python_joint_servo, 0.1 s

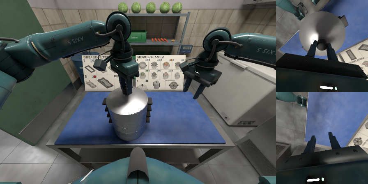R joints 113 53 -99 108 -74 95 -64, 427 -236 258, 0 0 -100, 88 47 0, 43. L joints 103 23 -80 99 -76 101 -151, 412 48 292, 0 -1 -100, 76 64 -1, 33. Torso joints 387. Base. Head 0 40. Camera 114 0 524, 77 0 -64, 0 -100 0
right.servo_j([1.969, 0.933, -1.732, 1.883, -1.297, 1.653, -1.116])
right.gripper.move(0.043)
left.servo_j([1.798, 0.404, -1.404, 1.731, -1.318, 1.771, -2.640])
left.gripper.move(0.033)
torso.move(0.387)
base.move(0.000, 0.000, 0.000)
head.move(-0.001, 0.698)

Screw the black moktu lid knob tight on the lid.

right.servo_j([1.969, 0.932, -1.733, 1.882, -1.296, 1.653, -1.115])
left.servo_j([1.793, 0.405, -1.406, 1.733, -1.325, 1.776, -2.678])
left.gripper.move(0.023)
